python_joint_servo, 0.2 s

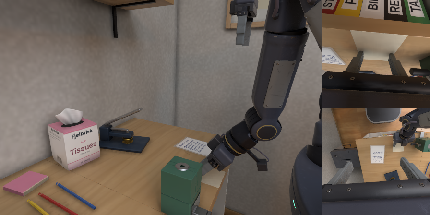R joints -51 9 -18 80 -14 102 31, 358 -119 384, 0 0 -100, 0 100 0, 110. L joints -42 47 -9 132 -124 37 154, 413 40 16, 63 0 -78, 0 100 0, 58. Torso joints 526. Camera 265 547 354, 47 -84 -28, -87 -49 1
right.servo_j([-0.887, 0.162, -0.318, 1.400, -0.247, 1.775, 0.540])
right.gripper.move(0.110)
left.servo_j([-0.732, 0.826, -0.151, 2.301, -2.162, 0.652, 2.684])
left.gripper.move(0.058)
torso.move(0.526)

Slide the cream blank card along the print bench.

right.servo_j([-0.887, 0.162, -0.318, 1.402, -0.248, 1.773, 0.540])
left.servo_j([-0.757, 0.831, -0.120, 2.359, -2.146, 0.684, 2.729])
